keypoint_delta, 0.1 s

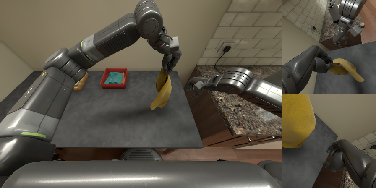R 280 421 327, 0 100 0, -14 0 99, 34, tips 15 22 124, 21 71 125, 4 71 125, -12 71 121, -27 74 109. L 120 277 342, 0 100 0, -90 0 -43, 0, tips 14 -38 125, 21 -51 126, 2 -49 126, -13 -47 122, -28 -49 109. Base. Head 0 53. Camera 594, 0 80 60, 100 0 0

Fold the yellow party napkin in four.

R500500500t500500500i500500500m500500500r500500500l500500500 L500500500496500498504500502t506464482i498522489m503511494r500499500l500500500 B500500500
